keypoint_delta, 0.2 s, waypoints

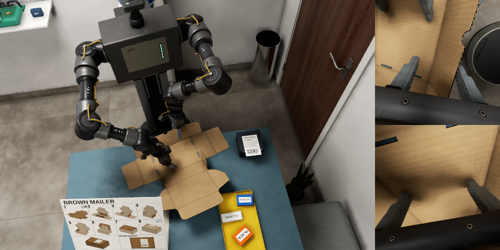R -193 1472 733, 34 93 15, -41 0 91, 96. L -158 1422 859, -5 95 -30, -39 26 88, 61. Base. Camera 1489, -6 84 53, 100 7 0

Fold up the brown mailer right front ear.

R501511502500502495495502503 L517494463490492518480519541 B500500501
